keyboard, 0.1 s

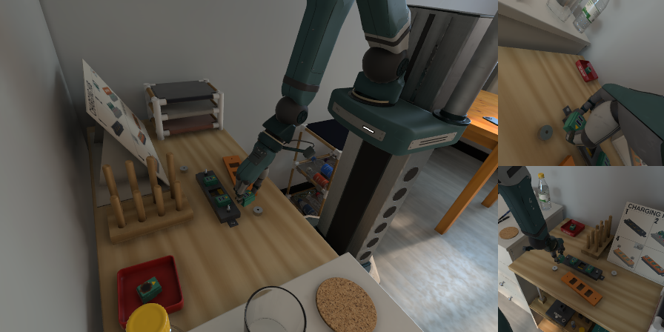R 31 451 499, -10 99 9, -70 0 -72, 22, tips 15 20 125, 15 69 126, 7 45 65. Camera 1298, 5 58 81, 100 -8 0

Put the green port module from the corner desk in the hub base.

> a18 w13 e3 x15
